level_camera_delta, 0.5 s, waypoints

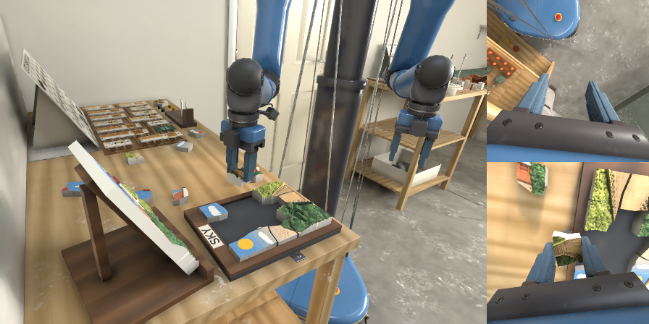R 9 342 639, 0 100 0, 76 0 -65, 41. L 448 325 723, 0 100 0, 91 0 -41, 60. Base. Camera 416, 2 44 90, 100 -5 0

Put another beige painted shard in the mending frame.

R565500455500384499491 L501500501500501500500 B500500500
